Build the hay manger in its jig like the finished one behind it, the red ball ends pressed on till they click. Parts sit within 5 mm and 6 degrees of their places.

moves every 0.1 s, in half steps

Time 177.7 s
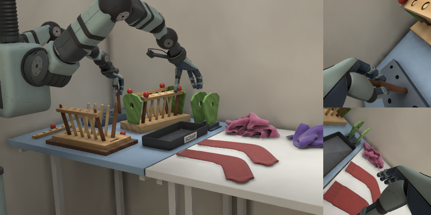C512 R518570646500600500572500569081t513490603i518589604m503590605r489590602e468499571 L444600798500600500447500415009t513474605i521454605m506451606r492465550e385524729

L498474498t501490497i498505498m499506497r500499498
L498456498
L496444496t501490497i499506498r500499498
L488444479498496500500
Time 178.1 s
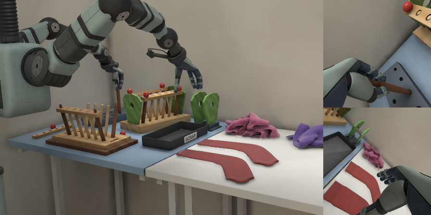C512 R518570646500600500572500569081t513490603i518589604m503590605r489590602e468499571 L444591798500600500447500415009t513474604i520454605m505452605r492464548e384518728

L475452452496490502500m500505498
L465466427494486505500
L459484412492482505500t501489497r500500499
L457498408493480507500m500506498
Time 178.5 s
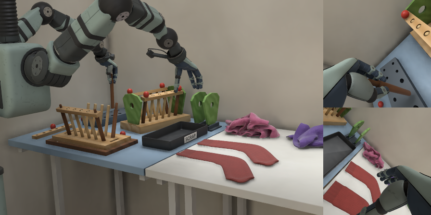C512 R518570646500600500572500569081t513490603i518589604m503590605r489590602e468499571 L438583783498600496455496411008t513474604i520454606m505452605r492464547e380502720

L457502408493482509500
L457502406493482509500
L457502406493482507500
L455502408493482507500
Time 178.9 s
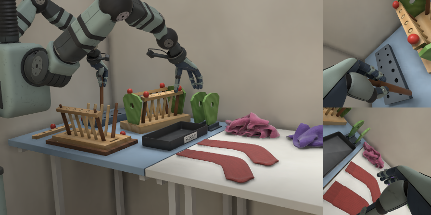C512 R518570646500600500572500569081t513490603i518589604m503590605r489590602e468499572 L429584763493599491469489406008t513474604i520454606m505452606r492464547e377492710

L457502408493482509500
L457502406495482509500
L457502406495482509500
L459508412493484509500
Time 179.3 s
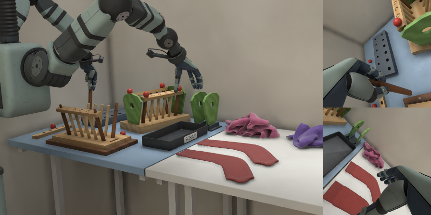C512 R518570646500600500572500569081t513490603i518589604m503590605r489590602e468499572 L419583742488598486483484403008t513474604i520454606m505452606r492464547e375485700

L460518417495484509500
L468528439497488506500
L481538466
L489534487
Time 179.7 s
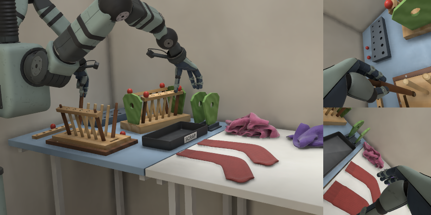C512 R518570646500600500572500569081t513490603i518589604m503590605r489590602e468499572 L413589729485597483492481402008t513474604i520454606m505452606r492464547e377484696

L496518498
hold
hold
hold
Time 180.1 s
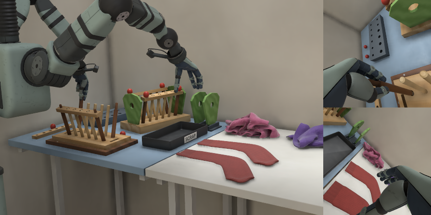C512 R518570646500600500572500569081t513490603i518589604m503590605r489590602e468499572 L413591728485597482492481402008t513474604i520454606m505452606r492464547e378485697

L498510498500500502500
L500520496500500504500
L500516498
hold
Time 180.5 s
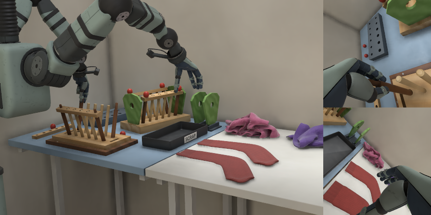C512 R519571646500600500572500569081t513490603i518589604m503590605r489590602e468499572 L413593728483597483492481402008t513474604i520454606m505452606r492464547e380486697

hold
hold
hold
hold
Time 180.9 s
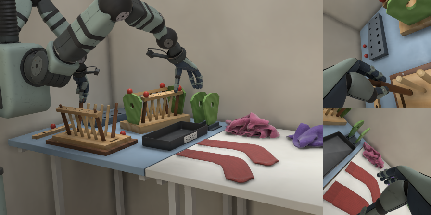C512 R518570646500600500572500569081t513490603i518589604m503590605r489590602e468499572 L413593728483597483492481402008t513474604i520454606m505452606r492464547e380486697

L498504502
hold
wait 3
L496502500
L496504500
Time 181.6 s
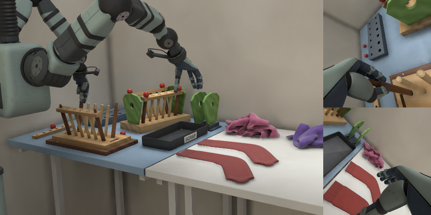C512 R518570646500600500572500569081t513490603i518589604m503590605r489590602e468499572 L413593728483597483492481402008t513474604i520454606m505452606r492464547e380486697

L496508498
L494512499
L496512498
L496512498
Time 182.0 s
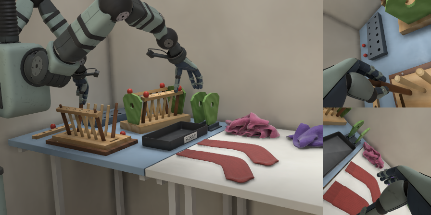C512 R518570646500600500572500569081t513490603i518589604m503590605r489590602e468499572 L412595728483597483492481402008t513474604i520454606m505452606r492464547e381487697

L496512496
L496512496502502500500
L496512498
L496512498500500502500
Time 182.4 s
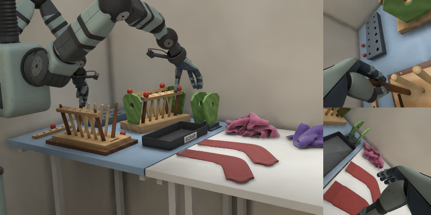C512 R518570646500600500572500569081t513490603i518589604m503590605r489590602e468499572 L412597727483597484491482402008t513474604i520454606m505452606r492464547e383488698

L496512498
L496512498
L496512496
L496510496
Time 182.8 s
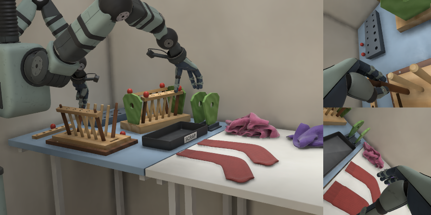C512 R518570646500600500572500569081t513490603i518589604m503590605r489590602e468499572 L412600727482597483492482402008t513474604i520454606m505452606r492464547e385490698

hold
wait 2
Lt501494499i499503499m500503499
L498500500t500499500i500501500m500501500
Lt500501500i500499500m500499500
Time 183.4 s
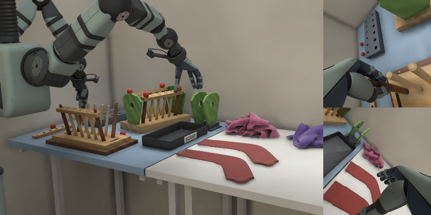C512 R518570646500600500572500569081t513490603i518589604m503590605r489590602e468499572 L412600727482597483492482402010t513475605i521454606m505451606r492464547e385490698

L498498502
L500488502t500501500i500499500m500499500
L500476504i500498500m500498500
L503462508t500505499i500494499m500494499
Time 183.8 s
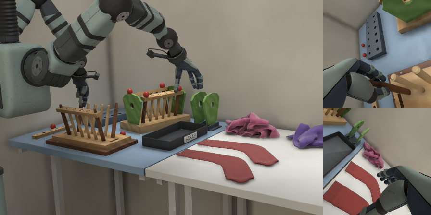C512 R518570646500600500572500569081t513490603i518589604m503590605r489590602e468499572 L412596727482597483492482402013t513476605i521452606m505449606r492464547e383488697

L505450510t500508499i499489499m500491499r500501504
L505442512502498500500t500510500i499486500m500489500r500502505
L498444516502494500500t500511500i500486500m500489500r500502506
L470476527508474499500t500511500i500488500m500489500r500501505
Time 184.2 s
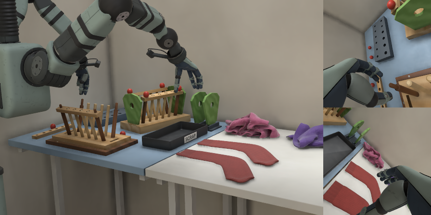C512 R518570646500600500572500569081t513490603i518589604m503590605r489590602e468499572 L413584731484597484496483401037t513487604i520437605m505437606r492466552e377483694

L443516538514454499500t500511500i500489500m500489500r500500504
L428546543516446498500t500507500m500492500
L422560542516442496500t500503500
L419564540516440496500t500499500
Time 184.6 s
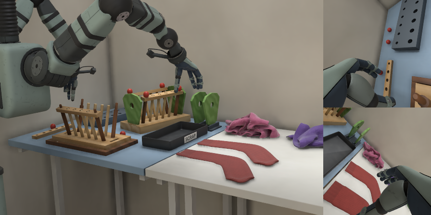C512 R519571646500600500572500569081t513490603i518589604m503590605r489590602e468499572 L398594740491599490537494407054t513495604i520428606m505428606r492466555e380487699

L419564538516442496500
L419564538514442495500
L419566538513442493500
L427568537511446493500
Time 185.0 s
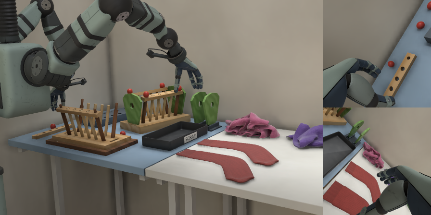C512 R518570646500600500572500569081t513490603i518589604m503590605r489590602e468499572 L381608748497600498573500432053t513494604i520428606m505428606r492466555e383498712

L441570530507456493500
L464562518506474495500
L484548506
L496526498
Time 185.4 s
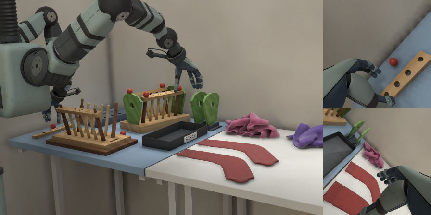C512 R518570646500600500572500569081t513490603i518589604m503590605r489590602e468499572 L375620752500600501583500444053t513494604i520428606m505428606r492466555e384509722

L500510498500500500500
hold
hold
L494520497t500498500i500501500m500502500
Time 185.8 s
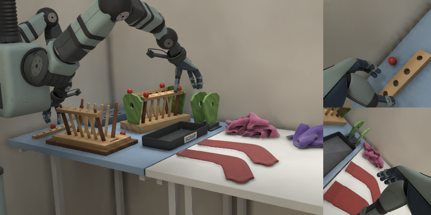C512 R518570646500600500572500569081t513490603i518589604m503590605r489590602e468499572 L375621752500600501583500445053t513494604i520428606m505428606r492466555e384510722

L491540493498500500500t500495500i500504500m500505500
L493548495t500495500
L498544498t500495500i500505500m500505500
L498528498t500496500i500505500m500505500
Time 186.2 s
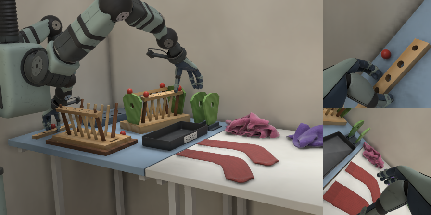C512 R518570646500600500572500569081t513490603i518589604m503590605r489590602e468499572 L374629751499600500583500445044t513489604i520432606m505432606r492466555e387517725

Lt500496500i500505500m500506500
Lt500496500i500505500m500506500
Lt500496500i500505500m500506500
Lt500496500i500506500m500506500
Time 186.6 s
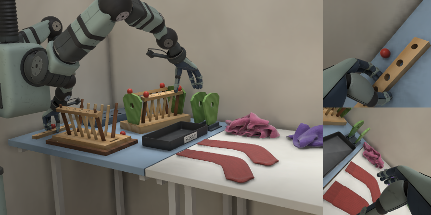C512 R518570646500600500572500569081t513490603i518589604m503590605r489590602e468499572 L374630751500600500583500445032t513484605i520439606m505440606r492466555e387518725

Lt500496500i500506500m500506500
Lt500496500i500506500m500506500
Lt500496500i500506500m500506500
Lt499500500i500506500m500501499
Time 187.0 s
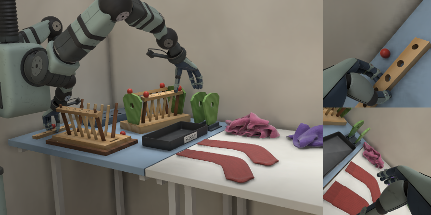C512 R518570646500600500572500569081t513490603i518589604m503590605r489590602e468499572 L374630751500600500583500445025t513483605i520445606m506445606r492466555e387518725

Lt500496499i500502499m500503498
Lt500490498i499503499m500504498r500500498
Lt501486497i499503498m500505498
Lt501488498r500500498
Lt501488498i500505499m499506499r500500498
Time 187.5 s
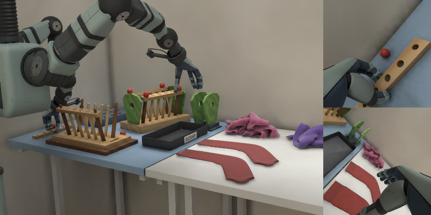C512 R518570646500600500572500569081t513490603i518589604m503590605r489590602e468499572 L374630751500600500583500445024t513481604i520445605m506445605r492466553e387518725

L498500500m499506498r500500498
L498484500r500500498
L500462498
L504438496500504500500i499506498r500500498
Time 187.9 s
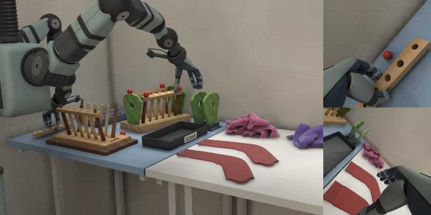C512 R518570646500600500572500569081t513490603i518589604m503590605r489590602e468499572 L374626751500600500583500445024t513481605i520445606m505445606r492466551e386514724

L509418493498508500500
L519408488498516502500
L530408483496524502500r500499498
L544414476494534503500
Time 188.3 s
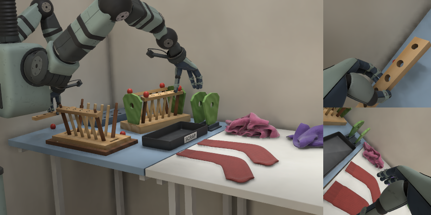C512 R518570646500600500572500569081t513490603i518589604m503590605r489590602e468499572 L379607748499600498576500435024t513482605i520446605m505446605r492466549e381498714

L553422471494542503500
L563432466492550503500i499505499r500499498
L571442461490554503500
L572452459490556501500
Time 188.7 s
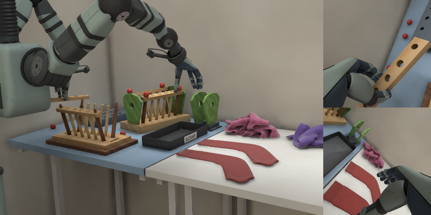C512 R518570646500600500572500569081t513490603i518589604m503590605r489590602e468499572 L393591741495600494548497412024t513482605i520445606m505446605r492464547e378486700

L574458459490558501500
L573464461488558499500
L575472461486556499500
L575478461488556497500
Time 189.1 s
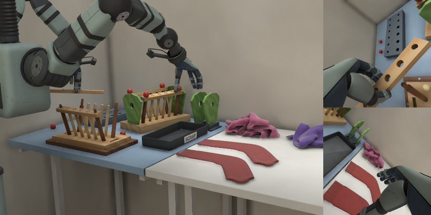C512 R518570646500600500572500569081t513490603i518589604m503590605r489590602e468499572 L409582732490599488506489401024t513482605i520445606m505446605r492464547e374481692

L575482461488558497500
L572486459486558497500
L572492459485556495500
L566506459485552495500
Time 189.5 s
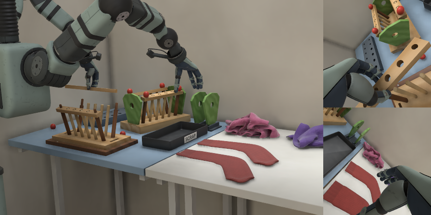C512 R518570646500600500572500569081t513490603i518589604m503590605r489590602e468499572 L426579722486598483464479409024t513482605i520445606m505446605r492464547e373480692

L557518464485546495500
L532530475492528497500
L505536485498510498500
L493526493500502498500
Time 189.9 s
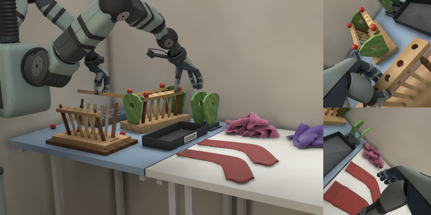C512 R519571646500600500572500569081t513490603i518589604m503590605r489590602e468499572 L434585717484597480444475421024t513482605i520445606m505446605r492464547e377483695

hold
hold
hold
L496510504498502500500
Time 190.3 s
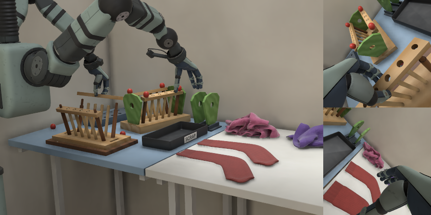C512 R518570646500600500572500569081t513490603i518589604m503590605r489590602e468499572 L433586716484597480444475421024t513482605i520445606m505446605r492464547e377484696

L497518508496502500500
L497514506496502500500
Lm500505498
hold
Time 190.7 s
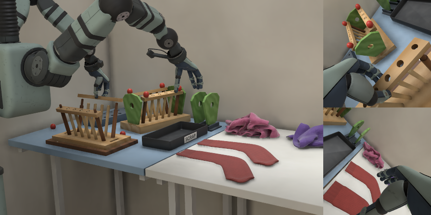C512 R519570646500600500572500569081t513490603i518589604m503590605r489590602e468499572 L433588717483596478443473423024t513482605i520445606m505445605r492464547e378485698

hold
hold
hold
L498502500
L498504498502500500500
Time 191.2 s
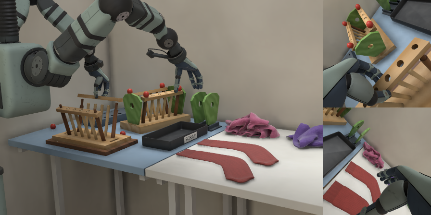C512 R518570646500600500572500569081t513490603i518589604m503590605r489590602e468499572 L433588717483596478443473423024t513482605i520445606m505445605r492464547e378485698

L498506498
L496508498
L496510498
L496510498
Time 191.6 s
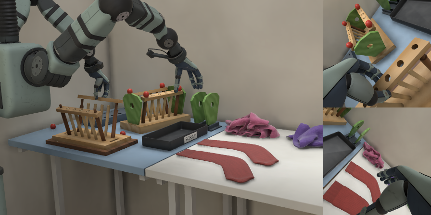C512 R518570646500600500572500569081t513490603i518589604m503590605r489590602e468499572 L433589717483596479443474422024t513482605i520445606m505445605r492464547e379486698

L496508498
L494508497
L494508497
L496508498500502498500
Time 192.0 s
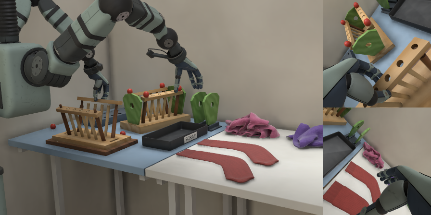C512 R518570646500600500572500569081t513490603i518589604m503590605r489590602e468499572 L433591716483596479443473422024t513481605i520445606m505445605r492464547e379486698

hold
hold
hold
hold
L496502498i499506498m500504499
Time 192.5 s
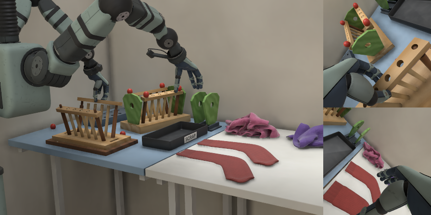C512 R518570646500600500572500569081t513490603i518589604m503590605r489590602e468499572 L433591716484596479442474423024t513482605i520445606m505445605r492464547e379486698

L496506498
L496508498
L496510498
L496512496
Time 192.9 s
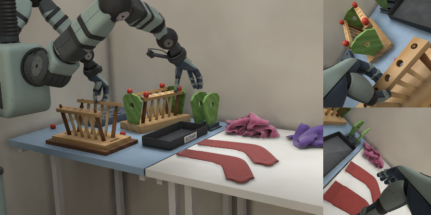C512 R518570646500600500572500569081t513490603i518589604m503590605r489590602e468499572 L432593716484597479442474423024t513481605i520445605m505445606r492464547e380487699

L496512496
L496512496
L496512496
L496512496
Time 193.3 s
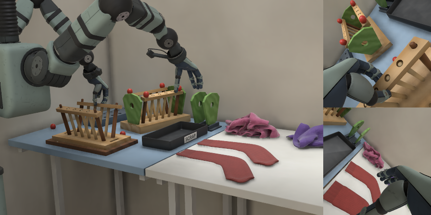C512 R518570646500600500572500569081t513490603i518589604m503590605r489590602e468499572 L432595715484596479442474423024t513481605i520445605m505445606r492464547e381488699

L496508496502500498500
hold
L496502500500500500500
hold
